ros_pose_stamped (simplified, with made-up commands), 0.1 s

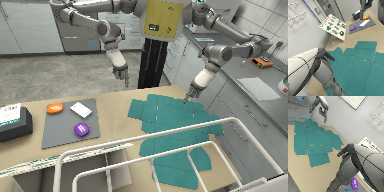R 567 -176 182, 0 0 -100, 76 65 0, 74, tips 9 -10 133, 17 112 134, 7 47 81, -10 43 71. L 603 195 172, 0 -1 -100, -82 57 0, 74, tips 9 10 133, 17 -112 134, 7 -47 80, -11 -43 71. Base. Camera 1159 -55 686, -70 2 -72, -10 99 12
right_pose: {position: {x: 0.5667, y: -0.1756, z: 0.1820}, orientation: {x: 0.418, y: 0.909, z: 0.000, w: 0.002}}
right_gripper: {position: 0.0738}
right_thumb: {thumb_x: 0.0087, thumb_y: -0.0102, thumb_z: 0.1330}
right_index: {index_x: 0.0168, index_y: 0.1124, index_z: 0.1338}
right_middle: {middle_x: 0.0065, middle_y: 0.0473, middle_z: 0.0806}
right_ring: {ring_x: -0.0105, ring_y: 0.0432, ring_z: 0.0713}
left_pose: {position: {x: 0.6033, y: 0.1947, z: 0.1723}, orientation: {x: 0.465, y: -0.886, z: 0.002, w: 0.001}}
left_gripper: {position: 0.0738}
left_thumb: {thumb_x: 0.0087, thumb_y: 0.0102, thumb_z: 0.1330}
left_index: {index_x: 0.0167, index_y: -0.1123, index_z: 0.1341}
left_middle: {middle_x: 0.0065, middle_y: -0.0474, middle_z: 0.0801}
left_ring: {ring_x: -0.0106, ring_y: -0.0433, ring_z: 0.0715}
base: {forward: 0.0000, left: 0.0000, turn_left: 0.000}

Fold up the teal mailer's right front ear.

right_pose: {position: {x: 0.5668, y: -0.1757, z: 0.1819}, orientation: {x: 0.418, y: 0.909, z: 0.001, w: 0.002}}
right_gripper: {position: 0.0741}
right_thumb: {thumb_x: 0.0088, thumb_y: -0.0099, thumb_z: 0.1331}
right_ring: {ring_x: -0.0103, ring_y: 0.0439, ring_z: 0.0714}
left_pose: {position: {x: 0.6034, y: 0.1947, z: 0.1723}, orientation: {x: 0.465, y: -0.885, z: 0.002, w: 0.001}}
left_gripper: {position: 0.0736}
left_thumb: {thumb_x: 0.0088, thumb_y: 0.0099, thumb_z: 0.1331}
left_index: {index_x: 0.0171, index_y: -0.1125, index_z: 0.1348}
left_middle: {middle_x: 0.0065, middle_y: -0.0474, middle_z: 0.0800}
left_ring: {ring_x: -0.0105, ring_y: -0.0424, ring_z: 0.0722}
base: {forward: -0.0043, left: 0.0512, turn_left: -0.022}
